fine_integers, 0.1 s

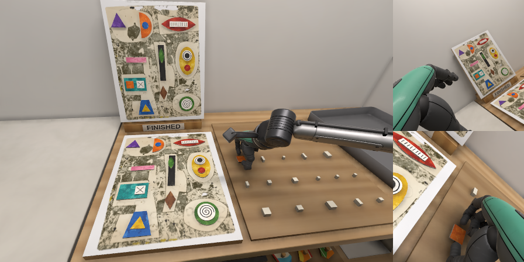R 555 -228 17, 0 0 -100, 100 -2 0, 19, tips 16 24 106, 17 71 107, 7 44 74, -9 40 66, -22 39 60. L 355 362 304, 49 -45 -75, -72 26 -64, 96, tips 15 12 123, 21 -106 124, 4 -106 125, -13 -107 122, -28 -104 102. Base. Head -9 26. Camera 165 -14 425, 80 -14 -58, -15 -99 3
55465,-22817,1711,-22423,-21970,-44,1872,1649,2369,10638,1678,7087,10741,665,4396,7382,-943,4013,6608,-2159,3913,5976,35505,36236,30359,-14843,23393,-10201,9600,1510,1200,12309,2106,-10567,12423,401,-10622,12529,-1251,-10690,12154,-2811,-10440,10220,0,0,0,-1557,4538

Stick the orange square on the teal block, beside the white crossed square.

55479,-22813,1678,-22425,-21968,-43,1555,1699,2619,10638,1728,6687,10741,666,4397,7392,-945,4018,6611,-2070,3939,6003,35530,36247,30343,-14844,23395,-10201,9600,1510,1199,12309,2106,-10566,12423,401,-10621,12530,-1251,-10689,12154,-2811,-10439,10220,3,3,2,-1555,4541
